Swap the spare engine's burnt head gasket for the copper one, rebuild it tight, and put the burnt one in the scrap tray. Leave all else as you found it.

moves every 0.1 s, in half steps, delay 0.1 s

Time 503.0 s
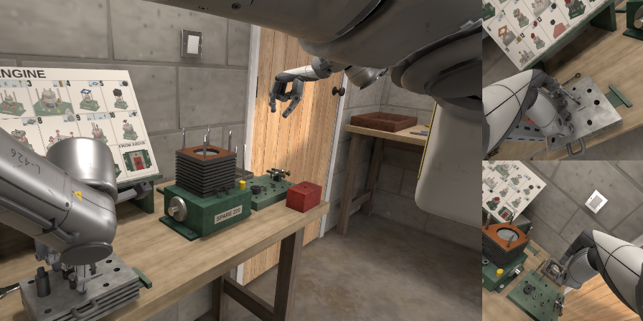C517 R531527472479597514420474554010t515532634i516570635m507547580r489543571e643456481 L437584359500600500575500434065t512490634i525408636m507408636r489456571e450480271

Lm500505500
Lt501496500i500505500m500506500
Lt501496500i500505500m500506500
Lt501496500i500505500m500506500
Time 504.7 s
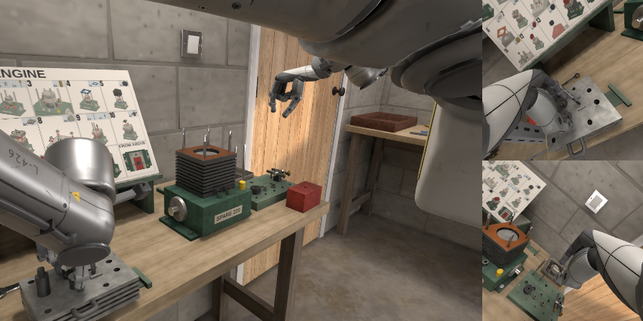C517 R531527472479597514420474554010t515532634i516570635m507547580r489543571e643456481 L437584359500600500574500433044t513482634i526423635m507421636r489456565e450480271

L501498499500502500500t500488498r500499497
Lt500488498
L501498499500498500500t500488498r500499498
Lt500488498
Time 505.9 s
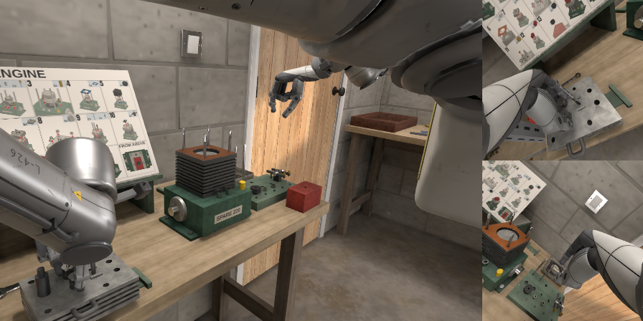C517 R531527472479597514420474554010t515532634i516570635m507547580r489543571e643456481 L437584359500600500575500434042t513481634i526424635m506422635r489454561e450480271

Lt504459487i497519495r500500499
L501498499500498500500t504459486m500522492
Lt504459486
Lt504459486
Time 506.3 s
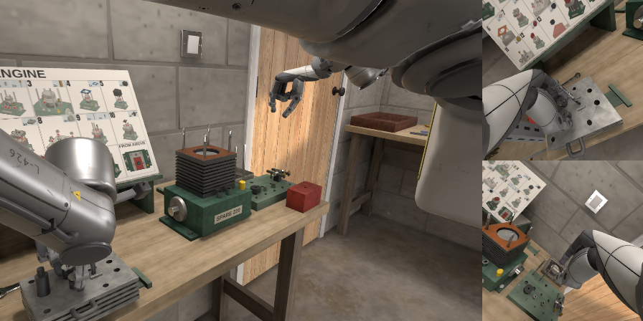C517 R531527472479597514420474554010t515532634i516570635m507547580r489543571e643456481 L437584359500600500575500434040t514480634i527425635m506422635r489454561e450480271

Lt503459486i496519494
Lt503459486
Lt503459486
L500492500t503459486
L501482499t503459486
L501470499t503459486
L501458501t503459486
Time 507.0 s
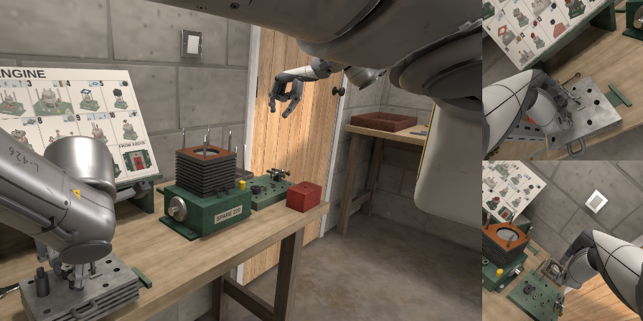C517 R531527473479597514420474554010t515532634i516570635m507547580r489543571e643456481 L437583359500600500575500434040t514480634i527425635m505422636r489454560e450480271

L503448503t503459486
L504430502t503460486m501523490e509456492
L504426502t503460486m501524490
L504426502t504459486m501522491
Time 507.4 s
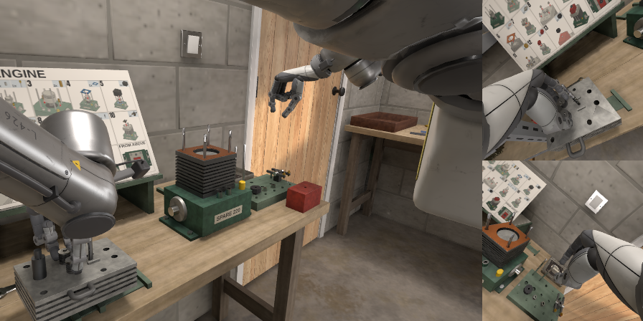C517 R531527472479597514420474554010t515532634i516570635m507547580r489543571e643456480 L436574359500600500575500434040t514480634i527425635m505422636r489454560e451474269

L506432503t504460486
L504430507t504459486
L504436510500502500500t504459486
L508442514500506500500t504459486
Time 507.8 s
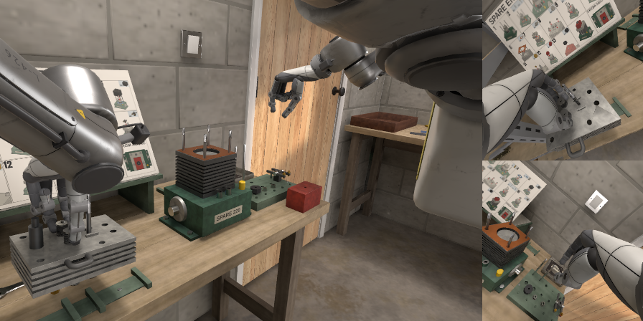C517 R531527472479597514420474554010t515532634i516570635m507547580r489543571e643456481 L437562360500600500575500434040t514479634i527425635m505421636r489454560e454467265

L509444519500512500500t504460486
L509442524501522501500t504460486e506470503
L510438531501528501500t504460486
L513434537499530501500t504459486
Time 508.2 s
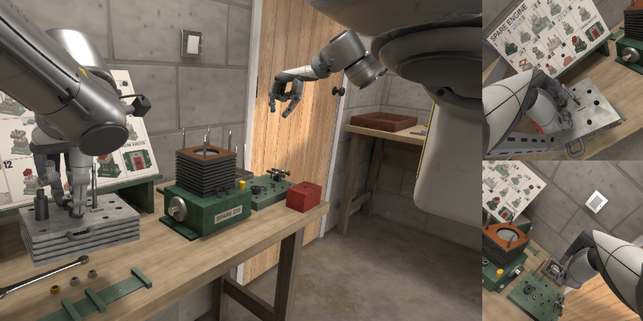C517 R531527472479597514420474554010t515532634i516570635m507547580r489543571e643456481 L438551365500600500565500424040t514479634i527425635m505421636r489454560e456461265

L516430543500532500500t504459486
L516428546500532500500t504460486
L516428546501532501500t504460486
L517430544501532501500t504460486e500462535
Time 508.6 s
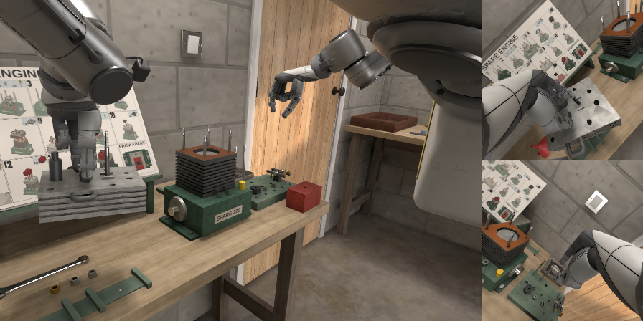C517 R531527472479597514420474554010t515532634i516570635m507547580r489543571e643456481 L440540373500600500548500412040t514479634i527425635m505421636r489454560e456456268

L519430546500532500500t504460486e500456541
L518432549500532500500t504460486e500454547
L523436550501532501500t504460486e500458550
L525442553501532501500t504460486e500458558
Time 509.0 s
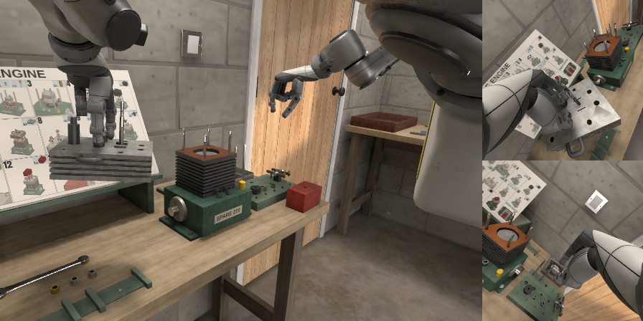C517 R531527472479597514420474554010t515532634i516570635m507547580r489543571e643456481 L443529383500600500526500403040t514479634i527425635m505421636r489454560e456448274

L531446556500534500500t504460486e498460565
L532450560500536500500t504459486e497466569
L538458563501534501500t504460486e495476573
L541464563501534501500t504460486e494486575
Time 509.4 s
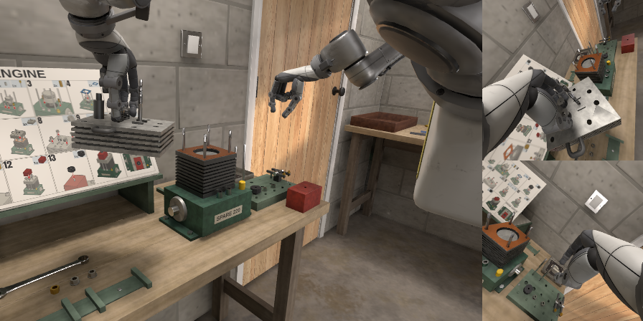C517 R531527473479597514420474554010t515532634i516570635m507547580r489543571e643456481 L449520396500600500500500400040t514479634i527425635m505421636r489454560e456440286

L544470563500534500500t504460486e491496575
L546474564500532500500t504459486e489506576
L546476564501532501500t504460486e489512576
L544476563501532501500t504460486e491516575
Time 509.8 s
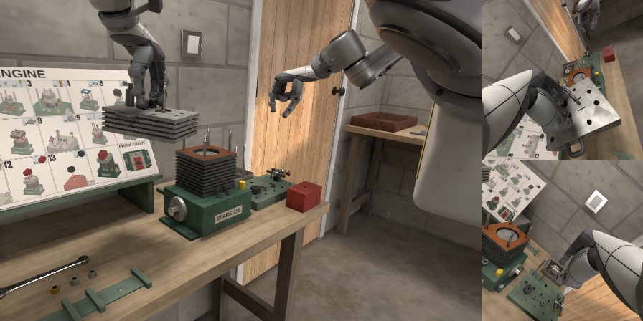C517 R531527473479597514420474554010t515532634i516570635m507547580r489543571e643456481 L458517410500600500476500403040t514479634i527425635m505421636r489454560e454439300

L544476563500532500500t504460486e492520579
L545478562500532500500t504460486e495524579
L542480556501530499500t504460486e497526575
L537482548501528499500t504460486e498526565
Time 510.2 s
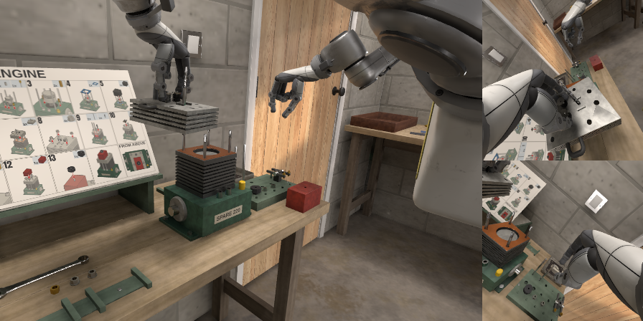C517 R531527473479597514420474554010t515532634i516570635m507547580r489543571e643456480 L466515424500600499453499412040t514479634i527425635m505421636r489454560e453442316

L529486539503522500500t504460486e500522558
L526490533500514500500t504460486e503518552
L526492533499508499500t504460486e507514551
L529494536499506499500t504460486e510512554
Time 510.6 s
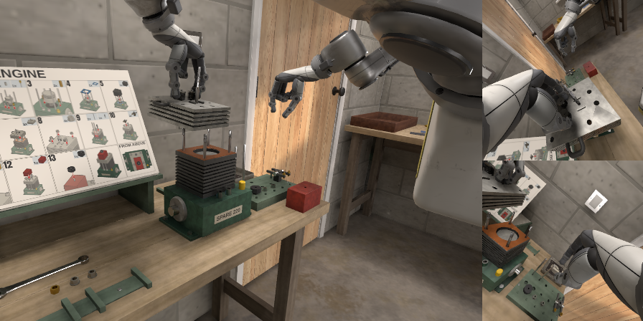C517 R531527473479597514420474554010t515532634i516570635m507547580r489543571e643456481 L472515433501600499441500419040t514479634i527425635m505421636r489454560e453447327

L530498538500504497500t504460486e511512553
L530500538500504497500t504460486e511516553
L529504536499506499500t504460486e513520554
L529502536499506499500t504459486e514520553
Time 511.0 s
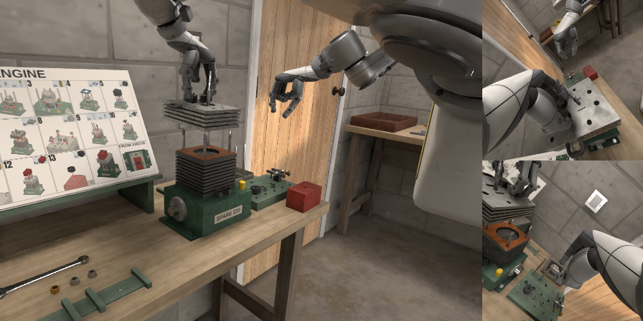C517 R531527473479597514420474554010t515532634i516570635m507547580r489543571e643456480 L478517442503600498438500422040t514479634i527425635m505421636r489454560e455449337

L525502532500504497500t504460486e513518548
L522498526500502497500t504460486e512516539
L515494513500502500500t504460486e509512530
L508490503t504460486e505508517
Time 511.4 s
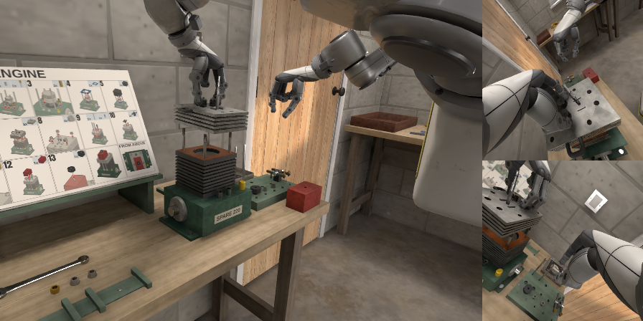C517 R531527473479597514420474554010t515532634i516570635m507547580r489543571e643456480 L483520449504600496436500423040t514479634i527425635m505421636r489454560e457453346

Lt504460486e503502509
L500486494t504460486
Lt504460486
Lt504460486
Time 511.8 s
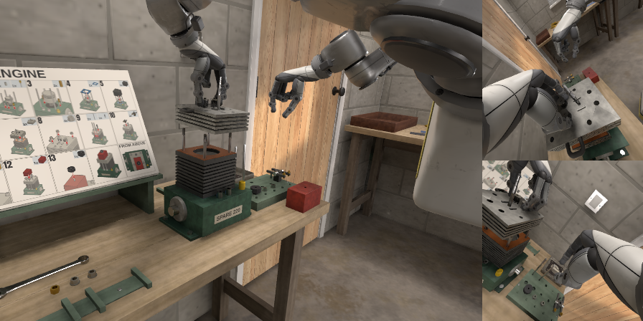C517 R531527473479597514420474554010t515532634i516570635m507547580r489543571e643456480 L483520449504600497435500424040t514479634i527425635m505421636r489454560e458453348

Lt504460486
Lt504460486
Lt504460486
Lt504460486
Lt504460486
L502484493t504460486
Lt504460486
Lt504460486
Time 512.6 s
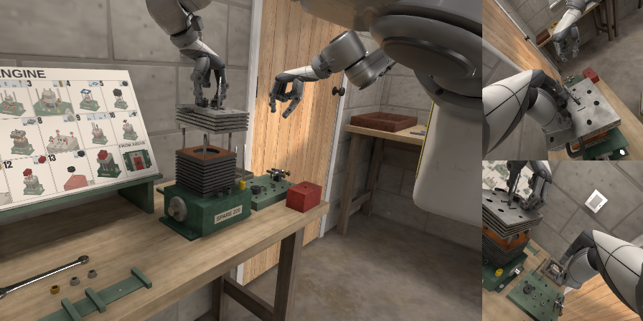C517 R531527473479597514420474554010t515532634i516570635m507547580r489543571e643456480 L483520449504600497435500424040t514479634i527425635m505421636r489454560e458453347

Lt504460486
Lt504460486
L502488496t504460486
L500492494500502494500t504460486
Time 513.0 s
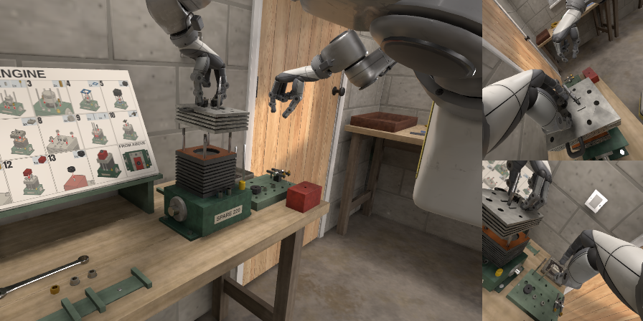C517 R531527473479597514420474554010t515532634i516570635m507547580r489543571e643456480 L483520449504600497435500424040t514479634i527425635m505421636r489454560e457453347

L500496492500502492500t504460486
L499500493t504460486
L500500494t504460486
L502500496t504460486e501510510
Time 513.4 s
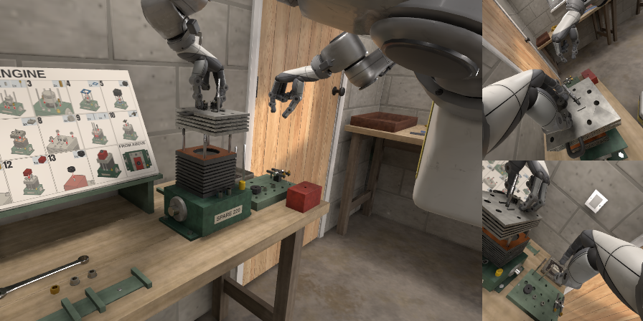C517 R531527473479597514420474554010t515532634i516570635m507547580r489543571e643456481 L483522449507600496435502424040t514479634i527425635m505421636r489454560e456456347

L503500497t504460486e501510510
L502496496501500499500t504460486e500508506
Lt504460486e501504507
L500488494t504460486
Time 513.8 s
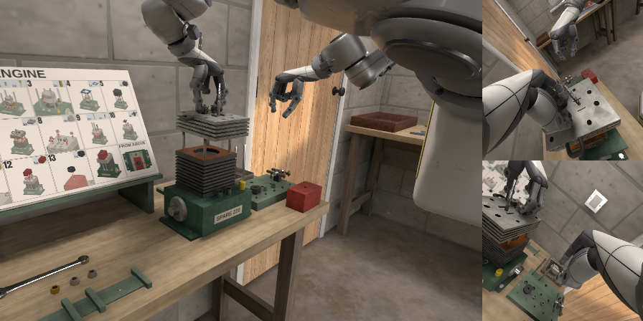C517 R531527473479597514420474554010t515532634i516570635m507547580r489543571e643456480 L483524449508600497435503424040t514479634i527425635m505421636r489454560e456457347

Lt504460486
Lt504460486
Lt504460486
L502488496t504460486
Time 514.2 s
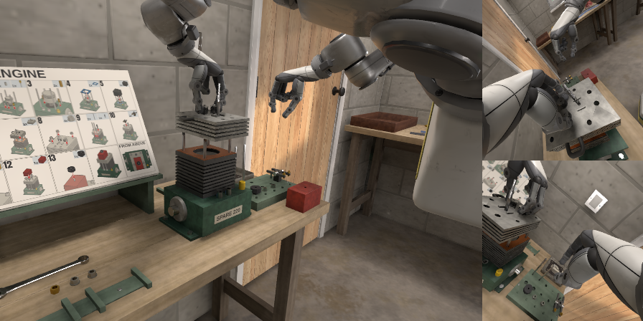C517 R531527473479597514420474554010t515532634i516570635m507547580r489543571e643456480 L483524449508600497435503424040t514479634i527425635m505421636r489454560e456457347

L502494496t504460486
L502502496t504460486
L502506496t504460486
L502506496t504460486
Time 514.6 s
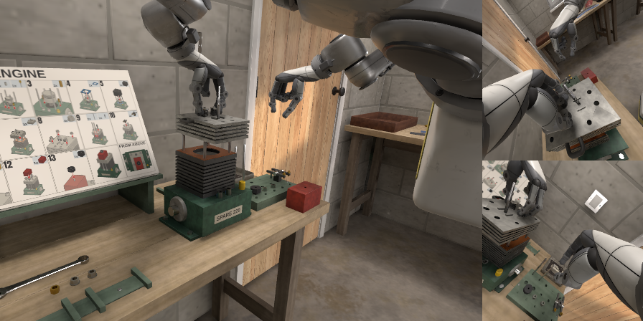C517 R531527473479597514420474554010t515532634i516570635m507547580r489543571e643456480 L483526449508600497435503424040t514479634i527425635m505421636r489454560e456458347

L502506496t504460486e500514511
L502504496t504460486e501510510
L502498496t504460486e503504509
Lt504460486e503502509
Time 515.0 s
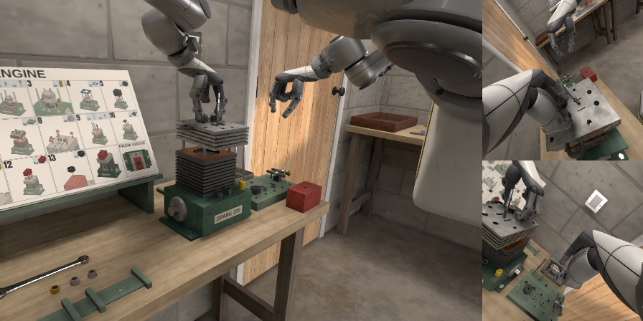C517 R531527473479597514420474554010t515532634i516570635m507547580r489543571e643456480 L483530449508600497435503424040t514479634i527425635m505421636r489454560e456460348

Lt504460486
L500486494t504460486
L500488494t504460486
L502496496t504460486
L502506496t504460486
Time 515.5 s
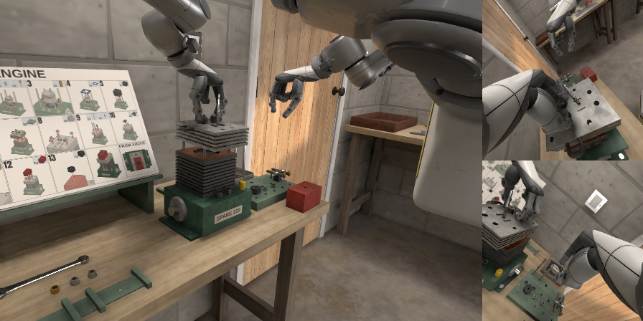C517 R531527473479597514420474554010t515532634i516570635m507547580r489543571e643456480 L483530449508600497435503424040t514479634i527425635m505421636r489454560e456460348

L502512496t504460486
L502510496t504460486
L502506496t504460486
L502502496t504460486
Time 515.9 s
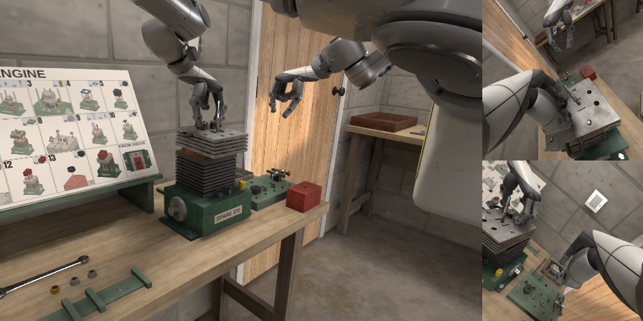C517 R531527473479597514420474554010t515532634i516570635m507547580r489543571e643456480 L483535449508600497435503424040t514479634i527425635m505421636r489454560e455462348

L502498496t504460486
L502496496t504460486e503506511
L502496496t504460486e503506511
L502496496t504460486e501508507
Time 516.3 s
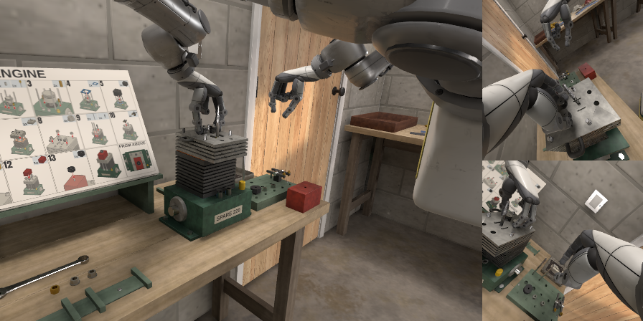C517 R531527473479597514420474554010t515532634i516570635m507547580r489543571e643456480 L483538449508600497435503424040t514479634i527425635m505421636r489454560e455464349

Lt504459486e503508509
Lt504459486
Lt504460486
Lt504460486
L502488496t504460486
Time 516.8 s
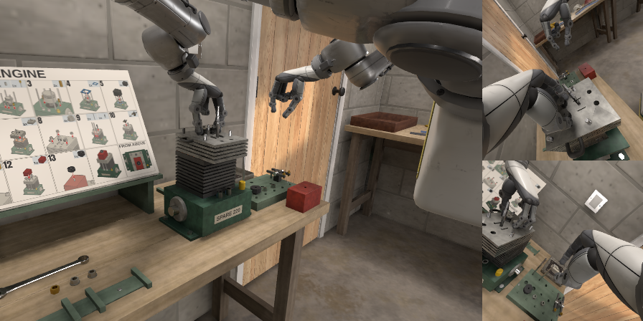C517 R532527473479597514420474554010t515532634i516570635m507547580r489543571e643456481 L483538449508600497435503424040t514479634i527426635m505421636r489454560e455464349

Lt504460486
Lt504460486
Lt504459486
L502488496t504460486
Lt504460486
Lt504460486
Lt504460486
Lt504460486
Lt504460486
Lt504460486
Lt504460486
Lt504460486
R503506500 L502498496t502476495i498510498m501513496
R504522507499502499500 L502502496500502500500t500498500i500501500m500501500
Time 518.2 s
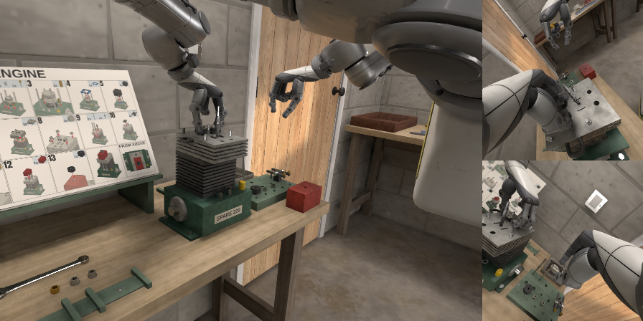C517 R531527473479597514420474554010t515532634i516570635m507547580r489543571e643456480 L483538449508600497435503424040t514479634i527426635m505421636r489454560e455464349

R505544520496504496500 L502504496t500501500i500499500m500499500
R506564533493506493500
R506578538492508491500 L499504496500500500500i500499500m501500500
R507584540493508490500e477530514 Lt500500499i500499500m500499500
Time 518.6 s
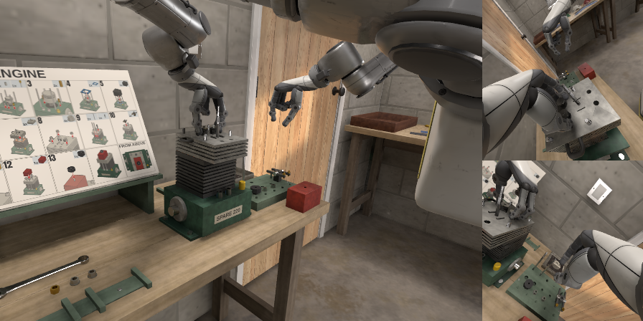C517 R533536477482598512420478557010t515532634i516570635m507547580r489543571e642460482 L484538449508600497434503425044t513482634i528424635m505419636r489454560e455465349

R510584540493508490500e476530512 L499500496500502500500t500503500i500495500m500496500
R509582541495508491500e476534512 L502500496500500500500t499505500i499490500m501493499r500502505
R509584541495510491500e473540512 L502490496t499506500i498487500m502489499r500503507
R509584541493510490500e466538510 L500470497t499506500i498490500m502487499r500502507
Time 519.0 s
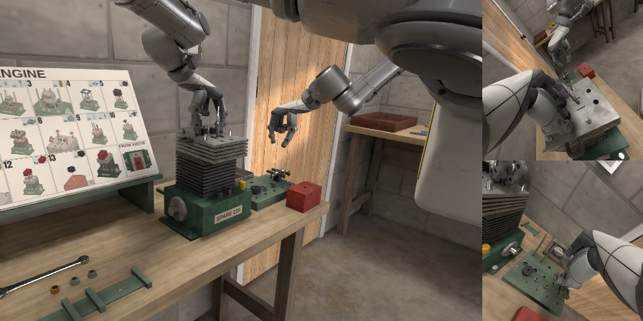C517 R535555486490599507423487562010t515532634i516570635m507547580r489543571e637467484 L484539449508600497434503425052t513485634i528418635m505416636r489454562e455465349

R510582540492508491500e470536509 L500452497m501494499r500501505
R509576536493506493500 L500442497t500502500m500501500r500500504
R508566531496506493500 L500438494
R505548523497506494500 L499440490e504472493
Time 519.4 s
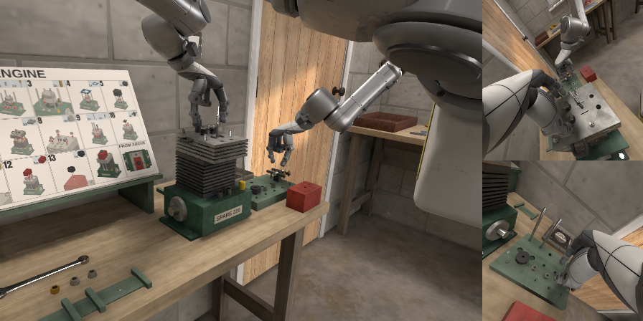C517 R537573495497600502426497567010t515532634i516570635m507547580r489543571e632475486 L483531449507600497434503425067t512490634i526408635m507406635r489457570e455461348

R504528513 L492446480500494500500m500501500
L483460467500484503500
R500498497500500500500 L474472453500474506500
L466478438501468507500
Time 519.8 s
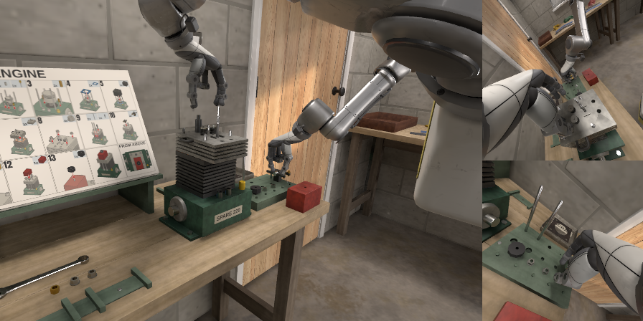C517 R538581499499600500428500569010t515532634i516570635m507547580r489543571e630479487 L482520445507600497438502421066t512490634i526408635m507408635r489456571e455453342

L462480431503466509500e501440425
L461482427501466507500e508438427
R501498499 L462484428500466506500e510444430
L464488433501466504500e513452435
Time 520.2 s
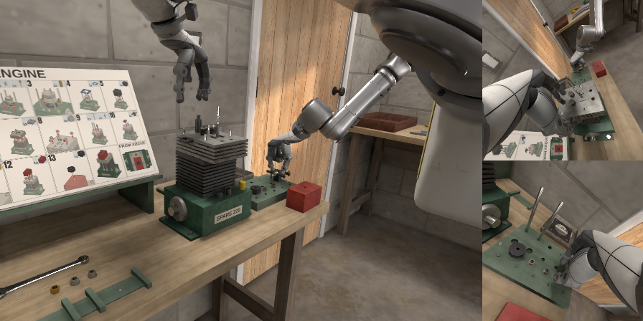C517 R538581498500600500428500569010t515532634i516570635m507547580r489543571e629479487 L474516432502600500459500409066t512490634i526408635m507408635r489456571e455440326

L465492434500466503500e516458441
L464494435499466501500e516464447
L465496437499466501500e516470449
L466498435500466500500
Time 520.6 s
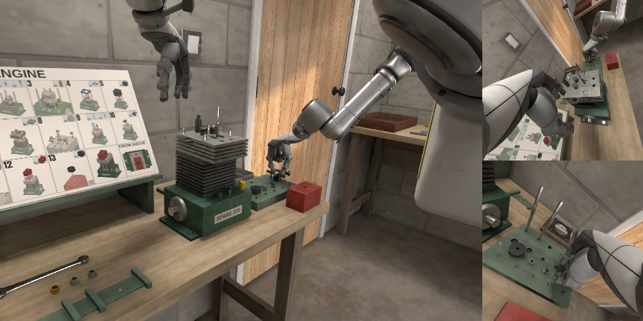C517 R538581499500600500428500569010t515532634i516570635m507547580r489543571e629479487 L466514418500600500483500401066t512490634i526408635m507408635r489456571e459430312

L468500437500466500500e497508436
L469500438500466500500e489524436
L472500447500470500500
L478500460500478500500
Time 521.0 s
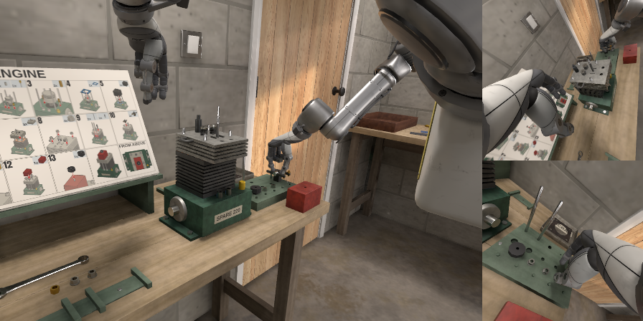C517 R538581499500600500428500569010t515532634i516570635m507547580r489543571e629479487 L458514406500600500509500400066t512490634i526408635m507408635r489456571e459430298

L488500476499488501500
L497498489
L500498497
L501498499500500500500
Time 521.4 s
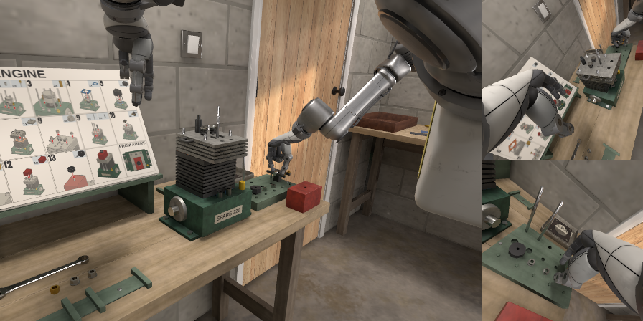C517 R538581498500600500428500569010t515532634i516570635m507547580r489543571e629479487 L455514400500600500519500402066t512490634i526408635m507408635r489456571e459432291

hold
hold
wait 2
L500500500
hold
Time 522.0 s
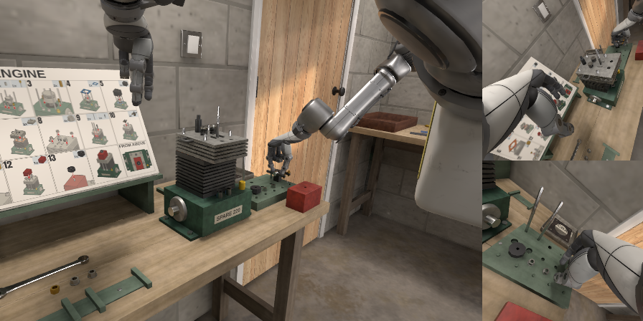C517 R538581498500600500428500569010t515532634i516570635m507547580r489543571e629479487 L455514400500600500519500402066t512490634i526408635m507408635r489456571e459432291

L501500499
hold
hold
R495512491500506500500
R488526487500512500500
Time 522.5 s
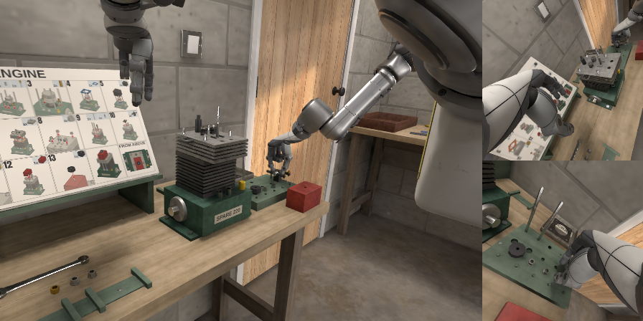C517 R538581498500600500428500569010t515532634i516570635m507547580r489543571e629479487 L455514400500600500519500402066t512490634i526408635m507408635r489456571e459432292

R488532487500512500500
R493528490500510500500
R496524493
R499522496e482516501
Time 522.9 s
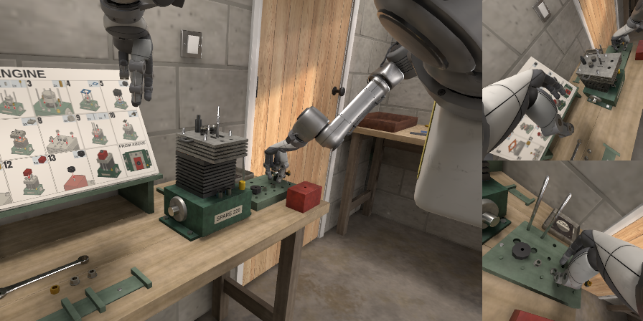C517 R535587496500600499434500575010t515532634i516570635m507547580r489543571e625484487 L455515400500600500519500402066t512490634i526408635m507408635r489456571e459432292

R500520497
R501518499
R501512499
hold
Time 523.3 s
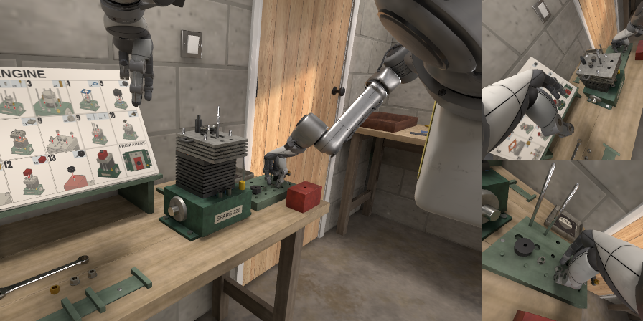C517 R535592496500600499434500575010t515531634i516570635m507547580r489543571e623487487 L455514400500600500519500402066t512490634i526408635m507408635r489456571e459432292

hold
hold
R501502499501504499500t501502500i500499500
Rt501505500i500496500
hold
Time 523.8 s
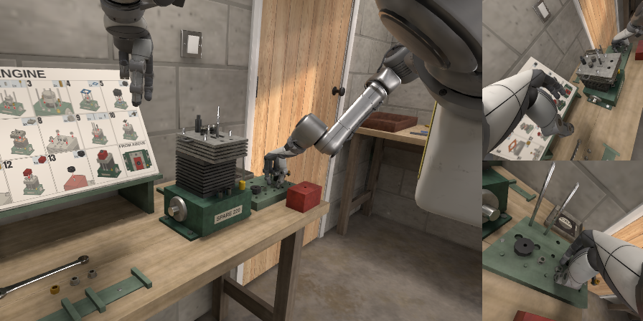C517 R535592496500600500434500576010t515531634i517570635m507547580r489543571e623488487 L455514400500600500519500402066t512490634i526408635m507408635r489456571e459432292

R501502499500498500500t501506500i500496500
R501502499501500501500t501507499i500496500
R501502499501502501500t501507499i500496500
Rt501507499i500495500
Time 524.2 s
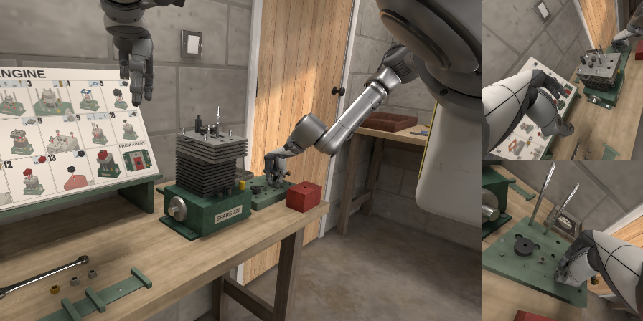C517 R535592496500600500435500576004t516535635i517565635m507547580r489543571e623488487 L455514400500600500519500402066t512490634i526408635m507408635r489456571e459432292

R500502500500498500500t500502500i500499500
Rt501506498i501495498m500500499
R501502499500498500500t501510497i502492497m500500497r500500497
Rt501513496i502489496m500500496
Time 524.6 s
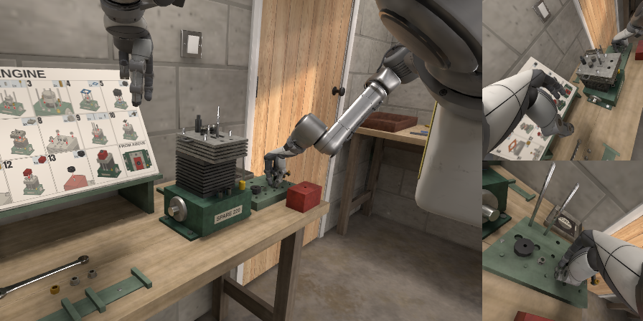C517 R535592496500600500434500576002t516536635i517563636m507547580r489543571e623488487 L455514400500600500519500402066t512490634i526408635m507408635r489456571e459432292

Rt501512496i501490497r500500497
Rt501513496m500500497r500500497
R501496499t501512496m500500497r500500497
R503488500t501512496m500500497r500500497
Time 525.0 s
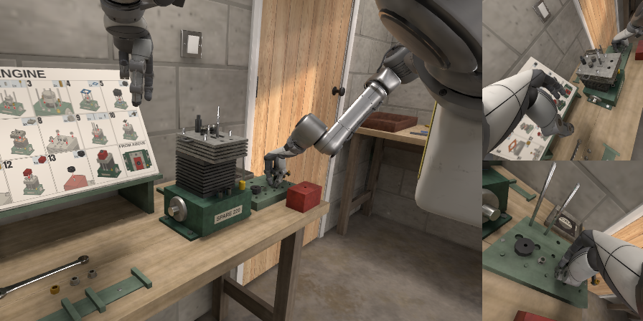C517 R535592496500600500434500575001t516537634i517562635m507547576r489543567e623488487 L455514400500600500519500402066t512490634i526408635m507408635r489456571e459432292

R501478499t501512496i502489496m500500497r500501497
R501472499t501511497m500500497r500501497
R501470499t501511497m500500497r500501497
R501470499t501512497m500500497r500501498
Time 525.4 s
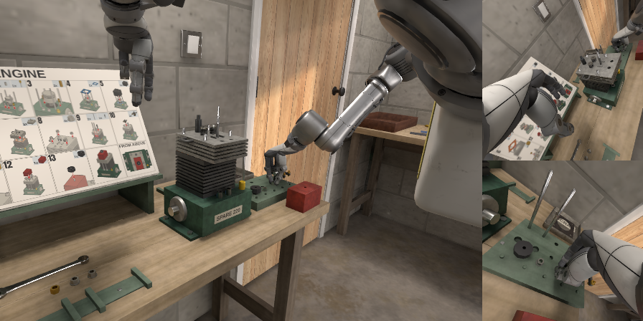C517 R535588496500600500434500575000t516538634i517562635m507547572r489544563e624486487 L455514400500600500519500402066t512490634i526408635m507408635r489456571e459432292

Rt501512496m500501497r500501499
R501494499
Rt501512496m500501499r500501499
hold
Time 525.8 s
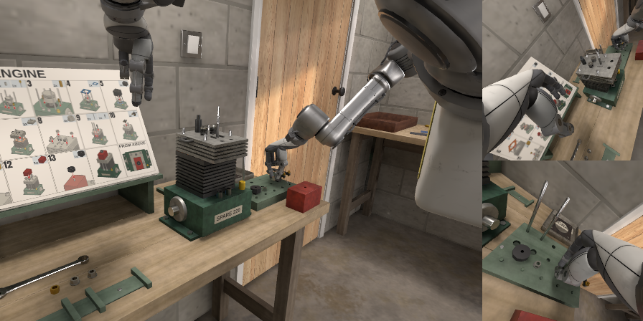C517 R535585496500600500434500575001t516538634i517562635m507548568r489545561e625483487 L455514400500600500519500402066t512490634i526408635m507408635r489456571e459432292

R500494497
R500476497e497482500
R500456497e499466499
R497442491
